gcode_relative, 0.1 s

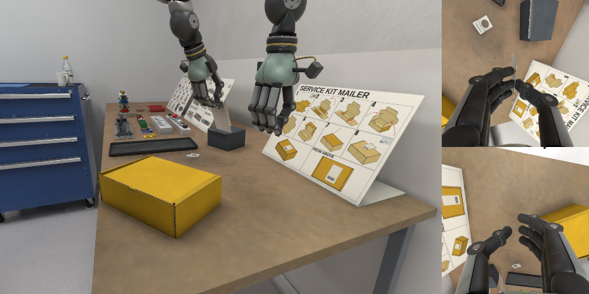R 612 -176 197, 0 0 -100, -100 -3 0, 10, tips 0 -15 145, 23 13 147, 0 13 146, -23 13 146. L 650 112 214, 46 3 -89, 88 9 46, 0, tips 0 6 143, 23 -11 147, 0 -7 143, -23 -12 147. Base. Camera 220 -528 310, 55 77 -31, 82 -57 3

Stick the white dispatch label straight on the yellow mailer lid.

T1 G91 G1 X0.0 Y0.0 Z0.0 A0.0 B0.0 C0.0 S10.3
T2 G91 G1 X-16.0 Y-15.9 Z-0.3 A0.6 B-0.9 C-0.7 S0.0
